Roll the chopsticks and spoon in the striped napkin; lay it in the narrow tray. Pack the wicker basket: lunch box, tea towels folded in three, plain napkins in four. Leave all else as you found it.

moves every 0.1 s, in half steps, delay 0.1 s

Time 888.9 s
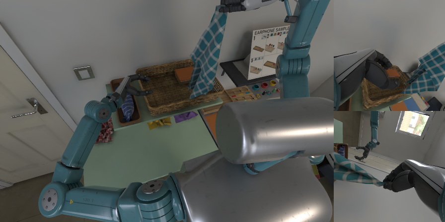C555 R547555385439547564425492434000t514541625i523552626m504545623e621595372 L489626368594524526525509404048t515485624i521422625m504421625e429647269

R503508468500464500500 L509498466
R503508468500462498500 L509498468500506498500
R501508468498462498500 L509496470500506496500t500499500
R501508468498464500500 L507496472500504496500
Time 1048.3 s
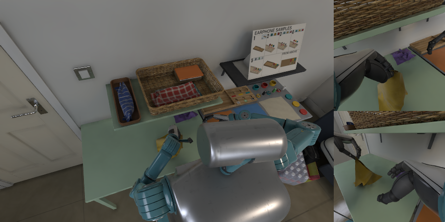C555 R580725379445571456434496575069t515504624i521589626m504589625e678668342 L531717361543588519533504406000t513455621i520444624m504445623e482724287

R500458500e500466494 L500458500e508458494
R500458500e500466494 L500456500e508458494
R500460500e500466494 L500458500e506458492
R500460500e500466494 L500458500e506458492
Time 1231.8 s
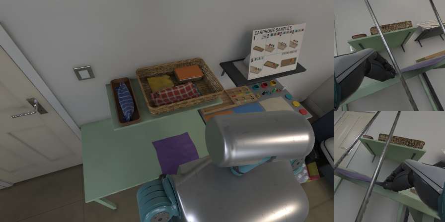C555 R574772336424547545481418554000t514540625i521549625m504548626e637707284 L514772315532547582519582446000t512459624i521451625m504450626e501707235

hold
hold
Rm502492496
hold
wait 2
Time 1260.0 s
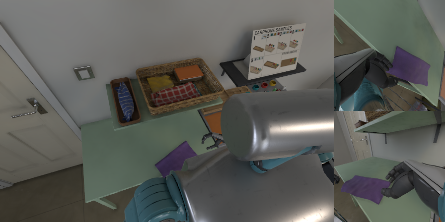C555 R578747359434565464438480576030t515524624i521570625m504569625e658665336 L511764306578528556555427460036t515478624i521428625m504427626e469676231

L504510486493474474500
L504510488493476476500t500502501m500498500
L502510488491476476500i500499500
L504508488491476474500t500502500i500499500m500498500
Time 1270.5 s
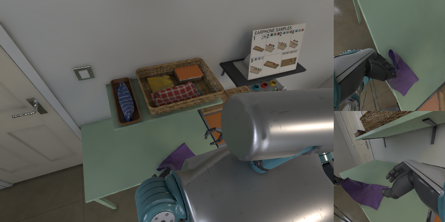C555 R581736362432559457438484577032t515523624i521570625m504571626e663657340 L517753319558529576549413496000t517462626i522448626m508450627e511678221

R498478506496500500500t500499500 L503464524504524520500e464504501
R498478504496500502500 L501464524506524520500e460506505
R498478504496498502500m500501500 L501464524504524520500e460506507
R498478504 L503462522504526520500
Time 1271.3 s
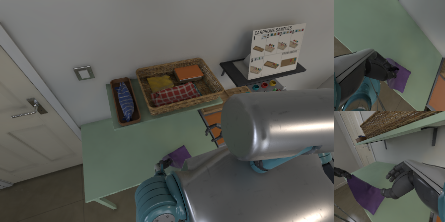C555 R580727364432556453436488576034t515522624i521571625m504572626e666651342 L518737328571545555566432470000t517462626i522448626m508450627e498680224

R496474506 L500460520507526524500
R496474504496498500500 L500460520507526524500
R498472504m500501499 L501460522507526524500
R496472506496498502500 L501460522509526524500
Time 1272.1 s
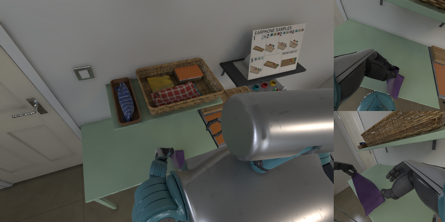C555 R579715366432552449436490576037t515521624i521573625m504573625e669644344 L518721336568566533568461438000t517462626i522448626m508450627e486683233

R496470506496500502500 L501456522507526524500
R496468506496500502500 L501456522509526524500
R494468506496498502500t500499500m500501500 L501456522509528524500
R494468506496498500500 L501456522507528524500
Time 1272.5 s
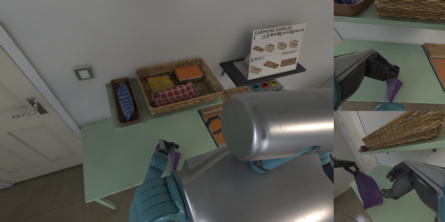C555 R578709367432551447435492576037t515521624i521573625m504573625e670640345 L518712340561576524560476424000t518462626i522448626m508450627e478684242

R494466506496498500500i500501500 L499454524507526524500
R494464506496500502500 L501454524507526524500
R494466506496500502500 L501454522507526524500
R494466506496498502500 L499452522507526524500
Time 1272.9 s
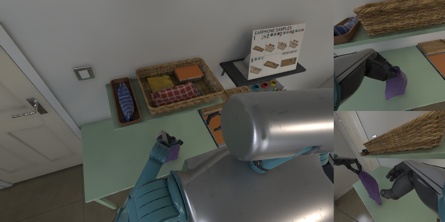C555 R577701369432549445435494575039t515520624i521574625m504574625e671636346 L518703345550585517546490412000t518462626i522448626m508450627e473684253

R494468506 L498458520506524520500
R496482504498500500500 L500476512504514512500
hold
hold
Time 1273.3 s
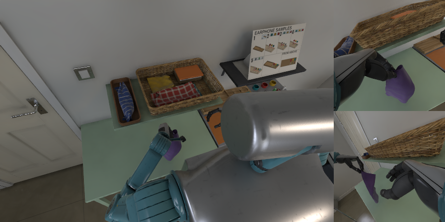C555 R576695370432547444434495575039t515520624i521574625m504574625e672633347 L517695349540591514533500406000t518462626i522448626m508451627e469683263

L500500500
R500500500
hold
hold
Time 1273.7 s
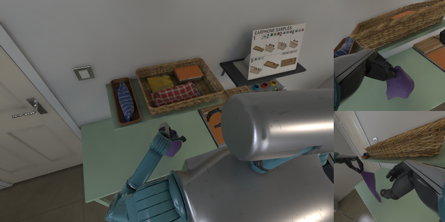C555 R576695370432547444434495575039t515520624i521574625m504574625e672633347 L517695349540591514533500406000t518462626i522448626m508451627e469683264

hold
hold
hold
hold
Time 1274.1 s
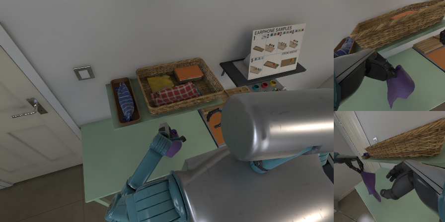C555 R576695370432547444434495575039t515520624i521574625m504574625e672633347 L517695349540591514533500406000t518462626i522448626m508451627e469683264

hold
hold
hold
hold
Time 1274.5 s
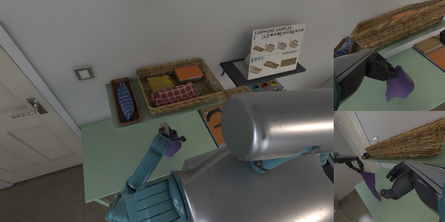C555 R576695370432547444434495575039t515520624i521574625m504574625e672633347 L517695349540591514533500406000t518462626i522448626m508451627e469683263

hold
hold
hold
hold
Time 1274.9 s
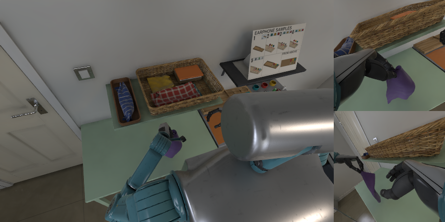C555 R576695370432547444434495575039t515520624i521574625m504574625e672633347 L517695349540591514533500406000t518462626i522448626m508451627e469683263

hold
hold
hold
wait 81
R500496500 L500496500
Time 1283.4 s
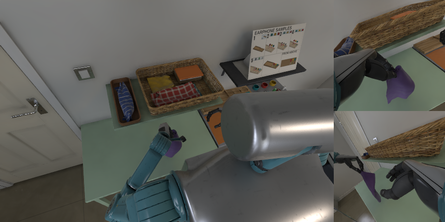C555 R576695370432547444434495575039t515520624i521574625m504574625e672633347 L517695349540591514533500406000t518462626i522448626m508451627e469683263

R500484500e500484500 L500484500e510490498
R500470500e500472498 L500470500e520476494
R500456500e500462496 L500458500e522466493
R500448500e504456494 L500448500e522466499
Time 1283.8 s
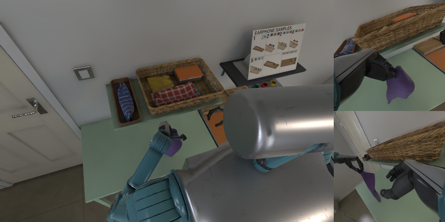C555 R576691370432547444434495575039t515520624i521574625m504574625e672630346 L517690349540591514533500406000t518462626i522448626m508451627e470681263

R500448500e504456494 L500448500e520466500
R500456500e502460496 L500456500e516464498
R500460500e500462498 L500460500e512462496
R500460500e498462498 L500460500e512462496
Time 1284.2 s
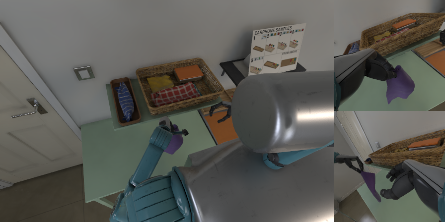C555 R576680370432547444434495575039t515520624i521574625m504574625e672621345 L517680349540591514533500406000t518462626i522448626m508451627e474673263

R500458500e500462498 L500458500e512462496
R500458500e500462498 L500460500e512462496
R500460500e500462498 L500462500e512462496
R500462500e498462498 L500462500e514462496
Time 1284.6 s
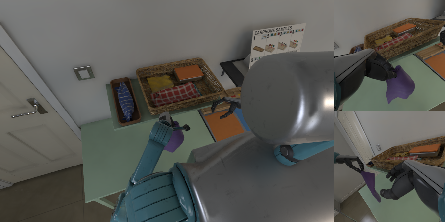C555 R576671370432547444434495575039t515520624i521574625m504574625e672613345 L517671349540591514533500406000t518462626i522448626m508451627e477665262

R500466500e498464498 L500464500e516462494
R500474500e496472500 L500474500e516466490
L500488500e516482492
hold
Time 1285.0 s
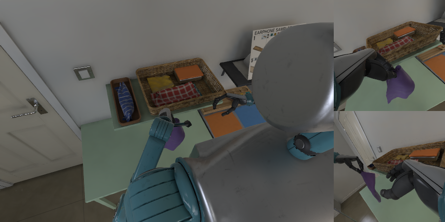C555 R576665370432547444434495575039t515520624i521574625m504574625e672605344 L517664349540591514533500406000t518462626i522448626m508451627e480657260

hold
hold
hold
R500498500
hold
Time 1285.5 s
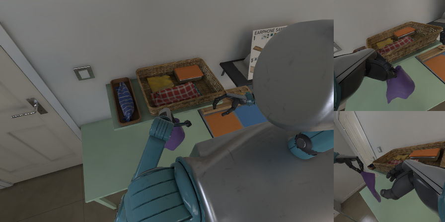C555 R576665370432547444434495575039t515520624i521574625m504574625e672605344 L517664349540591514533500406000t518462626i522448626m508451627e481657260

hold
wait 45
R492488498 L502486500500512500500
R486478498498498502500t500499500m500501500 L502474502500524498500
R482474498 L500468502500528498500
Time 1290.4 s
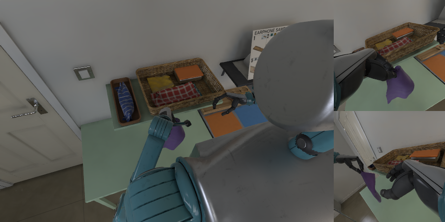C555 R575663369432547444434495575039t515520624i521574625m504574625e672605344 L517662349541591512527500404000t518462626i522448626m508451627e480656261

R480474498496498500500 L502468502498528498500
R482472496496500500500 L504468502500528498500
R482472496498500502500i500501500 L504468502500528498500
R482474498498500502500 L502468502500528500500
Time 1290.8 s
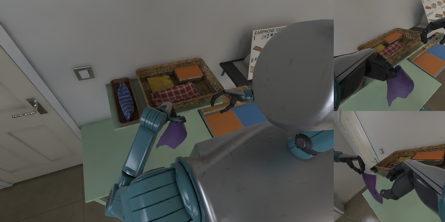C555 R571657369432545442434497575040t515519624i521574625m504575625e671603346 L518656349544590503507500400000t518462626i522448626m508451627e474654268

R482474498 L502468504500528498500
R482472498498498502500 L502470504498528498500
R482472496496498502500t500499500 L504468502498528498500
R482474498 L504468502500528498500
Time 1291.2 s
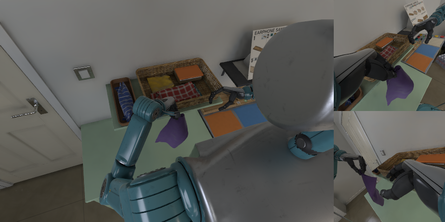C555 R567652368432543441433497574041t515519624i521575625m504575625e671601347 L519649349544590493486499401000t518462626i522448626m508451627e468650275

R482474498498500500500 L504468502500526498500
R482474496498498500500 L502468502500526498500
R482472496496498502500i500501500m500501500 L504468502500528498500
R482472498 L504470504500528498500
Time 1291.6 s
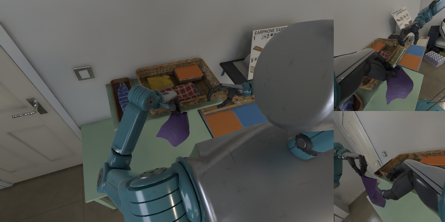C555 R563646368432542439432498574041t515519624i521575625m504575625e670599349 L519642349543589484467499406000t519462626i522448626m508451626e465646283

R482474498 L504470502500528500500
R482474498498500500500 L504468502500528498500
R480472496496498502500t500499500 L504468502498528498500
R482472498 L504468502498528498500
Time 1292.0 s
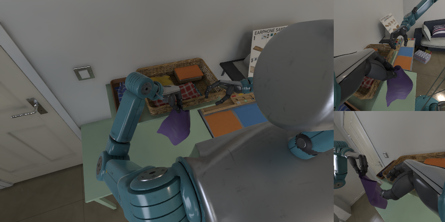C555 R559640367432540438432499573042t515519624i522576625m504576625e669597351 L520635349539589476448500415000t519462626i522448626m508452626e464641291

R482474498498500502500 L504468502500528498500e495470536
R482474498498500502500 L506468502500526498500e485464534
R482474496 L504472502500524500500e481460530
R490484498498500500500 L502482500500516500500e486474518
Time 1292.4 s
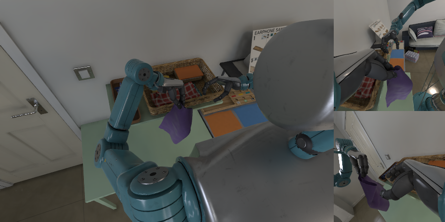C555 R555634367432538437432499573043t515518624i522576625m504576625e667595353 L521629349534588468432500427000t519462626i522448626m508452626e463635300

hold
L500500500
hold
hold
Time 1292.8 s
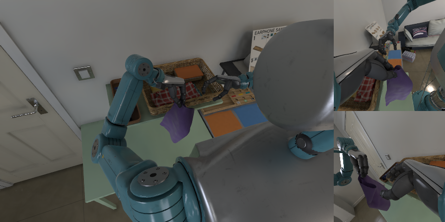C555 R554633367432537437432500573043t515518624i522576625m504576625e666594353 L521627349533588466428500430000t519462626i522448626m508452626e461631302

R498500500
hold
hold
hold
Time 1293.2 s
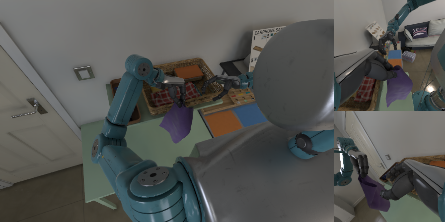C555 R554633367432537437432500573043t515518624i522576625m504576625e666594353 L521627349533588466428500430000t519462626i522448626m508452626e461631302

hold
hold
hold
hold
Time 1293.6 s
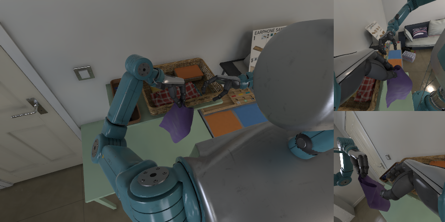C555 R554633367432537437432500573043t515518624i522576625m504576625e666594353 L521627349533588466428500430000t519462626i522448626m508452626e461631302

hold
hold
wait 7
R488506496494490498500t500499500i500501500m500501500
R476510495488482496500e461490535
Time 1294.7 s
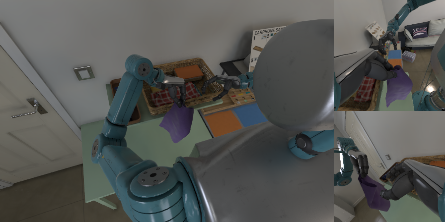C555 R554633366433537436431500573043t515518624i522576625m504576625e666594353 L521627349533588466428500430000t519462626i522448626m508452626e461631302

R470512495486478494500
R470512495486478494500t501498500i500501500m500501500
R470512493486480494500
R472510493488480494500i500501500m500501500e445492533
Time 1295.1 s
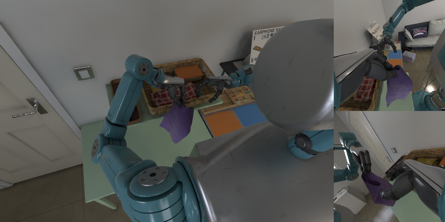C555 R548635365445532423421510560046t515516624i522577625m504577625e657593361 L521627349533588466428500430000t519462626i522448626m508452626e461631302

R472512493488480494500
R470512493486478494500i500501500m500501500
R468514491486478494500
R470512493488480494500t500499500i499502500m500501500
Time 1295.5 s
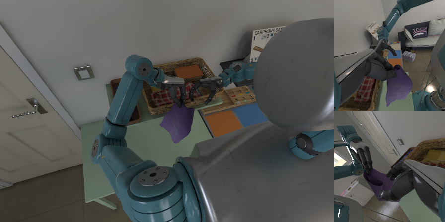C555 R543638363460525412413519545047t515516624i522578625m504578625e645593368 L521627349533588466428500430000t519462626i522448626m508452626e461631302

R470512491486480494500
R472512491488480494500i500501500
R482508494492488496500
hold
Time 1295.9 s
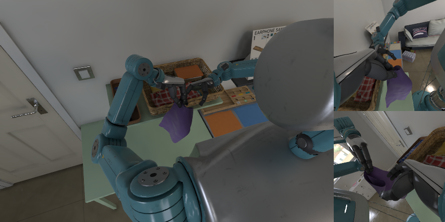C555 R537640361474518405408526530049t515515624i521579625m504579625e632595372 L521627349533588466428500430000t519462626i522448626m508452626e461631302

hold
hold
hold
hold
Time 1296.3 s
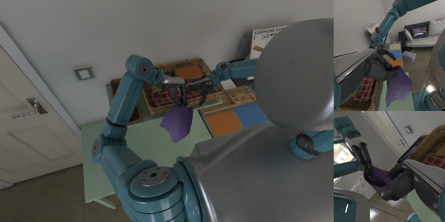C555 R537640360474518405408526530049t515515624i521579625m504579625e630596372 L521627349533588466428500430000t519462626i522448626m508452626e461631302

hold
hold
hold
hold
hold
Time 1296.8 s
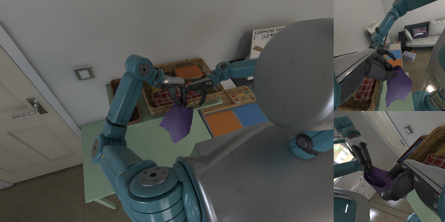C555 R537640360474518405408526530049t515515624i521579625m504579625e630595372 L521627349533588466428500430000t519462626i522448626m508452626e461631302

hold
hold
hold
hold
